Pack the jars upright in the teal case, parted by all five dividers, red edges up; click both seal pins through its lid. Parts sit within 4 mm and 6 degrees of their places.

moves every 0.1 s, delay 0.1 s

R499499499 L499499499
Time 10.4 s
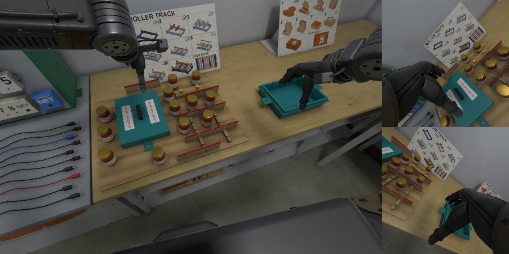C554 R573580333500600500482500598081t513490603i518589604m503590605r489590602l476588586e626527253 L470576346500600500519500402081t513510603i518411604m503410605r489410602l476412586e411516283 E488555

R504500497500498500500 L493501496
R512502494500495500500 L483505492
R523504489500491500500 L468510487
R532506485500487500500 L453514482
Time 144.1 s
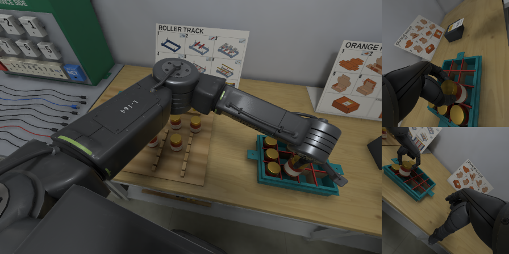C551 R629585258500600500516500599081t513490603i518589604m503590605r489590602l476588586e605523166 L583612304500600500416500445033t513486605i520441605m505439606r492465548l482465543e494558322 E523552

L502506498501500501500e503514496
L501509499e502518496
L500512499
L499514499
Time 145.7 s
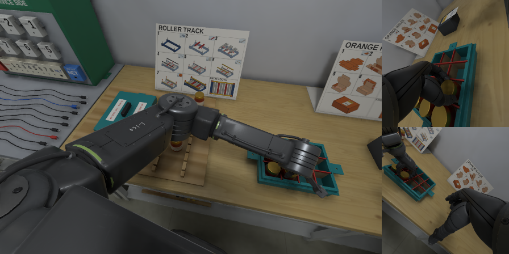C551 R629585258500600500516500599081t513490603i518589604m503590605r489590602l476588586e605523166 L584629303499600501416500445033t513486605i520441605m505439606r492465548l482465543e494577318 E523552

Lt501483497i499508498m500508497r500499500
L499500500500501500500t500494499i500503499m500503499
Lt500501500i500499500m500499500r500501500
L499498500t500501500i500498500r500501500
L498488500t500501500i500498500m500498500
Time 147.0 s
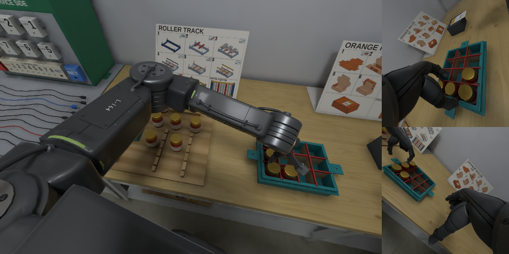C551 R629585258500600500516500599081t513490603i518589604m503590605r489590602l476588586e605523166 L567614312500600501416501446057t513496605i520426605m505426606r492466552l482468548e480563328 E523552

L426494532r500500502l500500501e422491510
L426494532e420490504
L426495533r500500502e418494497
L426495533l500499501e418496490
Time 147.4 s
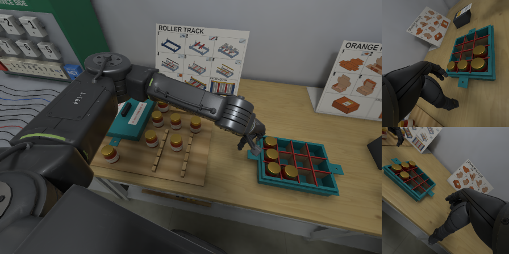C551 R629585258500600500516500599081t513490603i518589604m503590605r489590602l476588586e605523166 L546612322500600501416501446057t513496605i520426605m505426606r492466554l482468549e457560333 E523552

L426495533e420496483
L426495533r500500501e421493477
L426495532e426490472
L426495532e429488467
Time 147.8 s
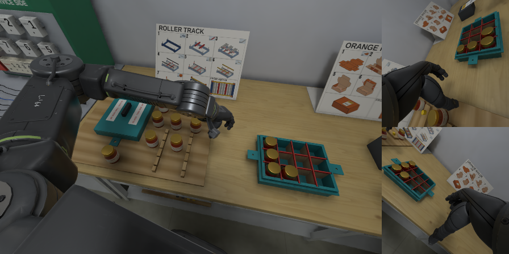C551 R629585258500600500516500599081t513490603i518589604m503590605r489590602l476588586e605523165 L524611333500600501416501446057t513496605i520426605m505426606r492466555l482467550e432558329 E523552

L427495532499499500500e436487464
L427494533
L427494533
L427494533
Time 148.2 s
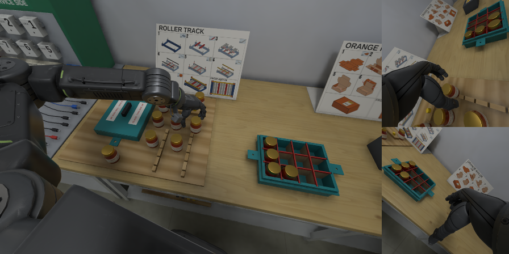C551 R629585258500600500516500599081t513490603i518589604m503590605r489590602l476588586e606523166 L503609343500600500416500446057t513496605i520426605m505426606r492466555l482467550e412555319 E523552

L427494533
L427494533
L427494532
L427495532
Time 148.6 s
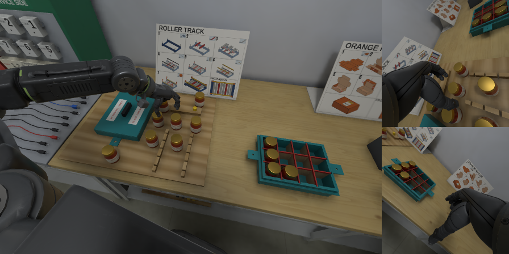C551 R629585258500600500516500599081t513490603i518589604m503590605r489590602l476588586e606523166 L481607354500600500416500446057t513496605i520426605m505426606r492466555l482467550e398553307 E523552

L428495532
L433495530
L440495527
L452496521
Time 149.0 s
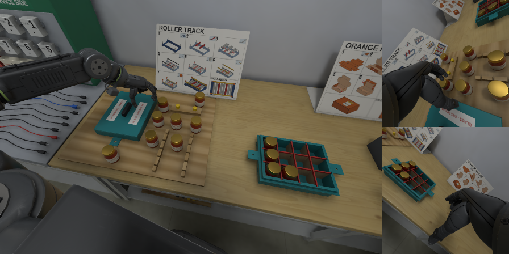C551 R629585258500600500516500599081t513490603i518589604m503590605r489590602l476588586e606523166 L460606364501600500416500445057t513496605i520426605m505426606r492466555l482467550e391552298 E523552

L465496515
L478498509
hold
L496499501
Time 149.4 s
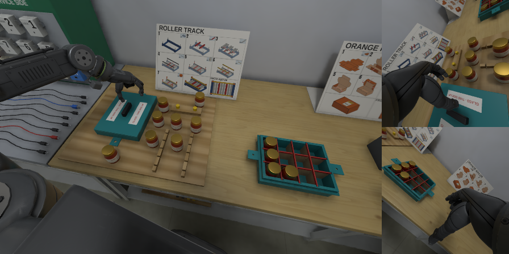C551 R629585258500600500516500599081t513490603i518589604m503590605r489590602l476588586e606523166 L449605369500600500416500446057t513496605i520426605m505426606r492466555l482467550e390552296 E523552

hold
hold
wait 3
L501499498
hold
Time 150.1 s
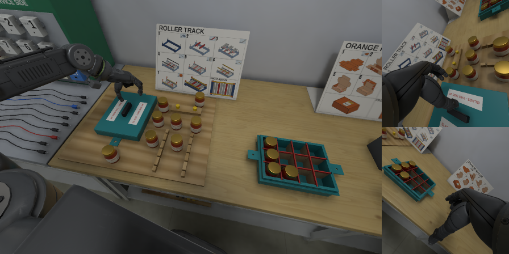C551 R629585258500600500516500599081t513490603i518589604m503590605r489590602l476588586e606523166 L449605370500600500416500446057t513496605i520426605m505426606r492466555l482467550e390552296 E523552

hold
hold
hold
B500497502
B501487508
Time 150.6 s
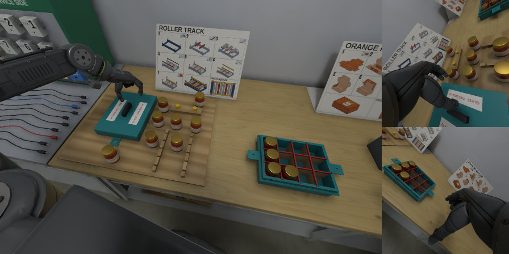C551 R629585258500600500516500599081t513490603i518589604m503590605r489590602l476588586e606523166 L449605369500600500416500446057t513496605i520426605m505426606r492466555l482467550e390552296 E523552

B503472517
B505458525
B507448531
B507441536
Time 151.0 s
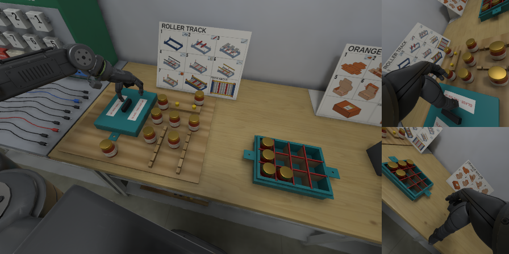C551 R630585257500600500516500599081t513490603i518589604m503590605r489590602l476588586e604523165 L450605369500600500416500446057t513496605i520426605m505426606r492466555l482467550e390552298 E523552

B508438538
B508440537
B507446533
B505454528
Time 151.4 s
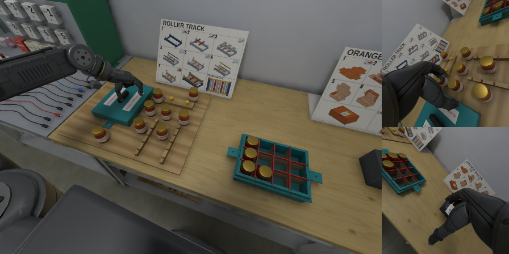C551 R629585258500600500516500599081t513490603i518589604m503590605r489590602l476588586e602523166 L449605370500600500416500445057t513496605i520426605m505426606r492466555l482467550e388552299 E523552

B504466521
B502480513
hold
hold
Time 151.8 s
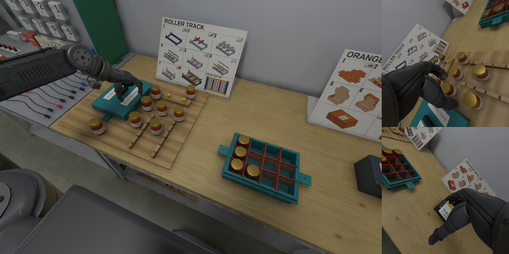C551 R629586258500600500516500599081t513490603i518589604m503590605r489590602l476588586e604523166 L448605370500600500416500445057t513496605i520426605m505426606r492466555l482467550e388552297 E523552

hold
hold
hold
hold
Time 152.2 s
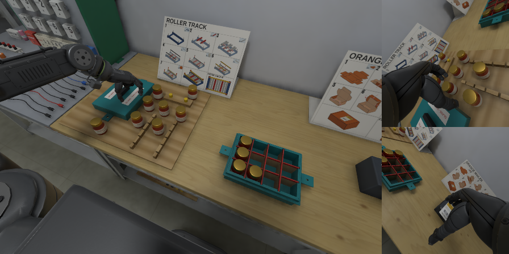C551 R630585258500600500516500599081t513490603i518589604m503590605r489590602l476588586e606523166 L449605369500600500416500446057t513496605i520426605m505426606r492466555l482467550e391552296 E523552

hold
hold
hold
hold
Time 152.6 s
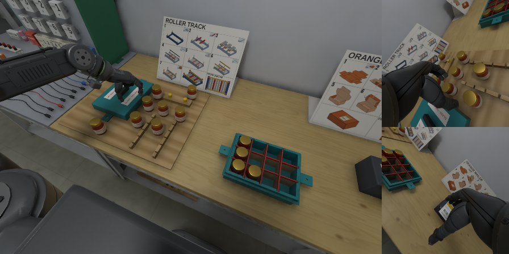C551 R629585258500600500516500599081t513490603i518589604m503590605r489590602l476588586e606523166 L449605369500600500416500446057t513496605i520426605m505426606r492466555l482467550e390552296 E523552

hold
hold
L503501508500498500500t499501500i499499500m500499500
L507504520500495500500
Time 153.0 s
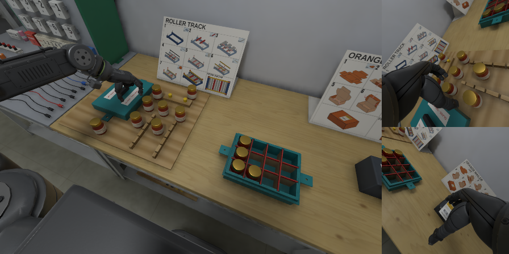C551 R629585258500600500516500599081t513490603i518589604m503590605r489590602l476588586e606523166 L449605369500600500416500445057t513496605i520426605m505426606r492466555l482467550e390552296 E523552

L513508535500492500500
L517511547500489500500i500499500
L521513556500487500500
L523514561501486500500
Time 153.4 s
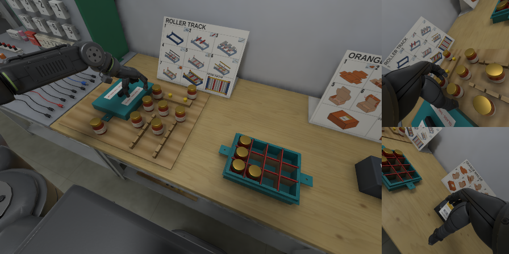C551 R629585258500600500516500599081t513490603i518589604m503590605r489590602l476588586e606523166 L453608380500600499421500439059t512497605i520425605m505425605r492466555l482467550e395553303 E523552

L524515564501485500500
L523516563501485500500e553509544
L521521555501487500500
L517525545501489501500
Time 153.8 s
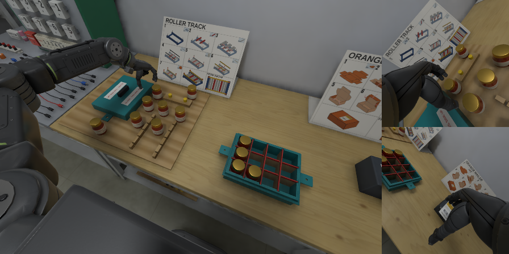C551 R629585258500600500516500599081t513490603i518589604m503590605r489590602l476588586e606523166 L460613399501600499431500428059t512497605i520425605m505425605r492466555l482467550e408556316 E523552

L511526530
L506523517
L502516507
L500508502501499500500
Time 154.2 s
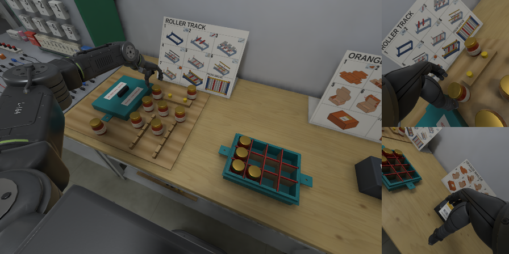C551 R629586257500600500516500599081t513490603i518589604m503590605r489590602l476588586e605523165 L464620408500600499436499423059t512497605i520425605m505425605r492466555l482467550e421560324 E523552

L499503500501499500500
hold
L500500499
hold
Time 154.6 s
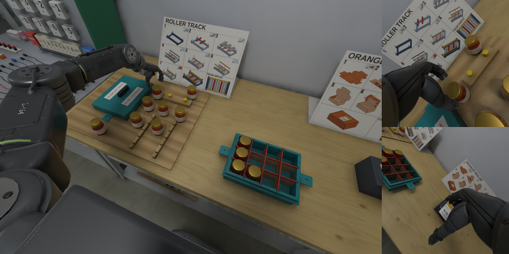C551 R629585258500600500516500599081t513490603i518589604m503590605r489590602l476588586e606523165 L464622409500600500437500422059t512497605i520425605m505425605r492466555l482467550e422561324 E523552

L500500499t500498500i500503500m500503500
L500504499t500496500i500505500m500505500
L500508499i500505500
L500512499t500496500i500505500m500505500
L500514499t500496500i500505500m500505500
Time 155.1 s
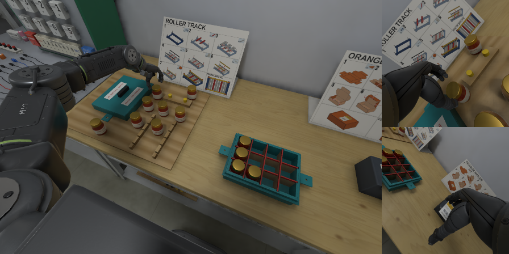C551 R629585258500600500516500599081t513490603i518589604m503590605r489590602l476588586e606523166 L464623409500600500437500422052t512494605i520429605m505429606r492466555l482467550e422562324 E523552

L499513499t500496500i500505500m500505500
L499511499t500496500i500505500m500505500
L499507499t500496500i500505500m500506500
Lt500496500i500505500m500506500
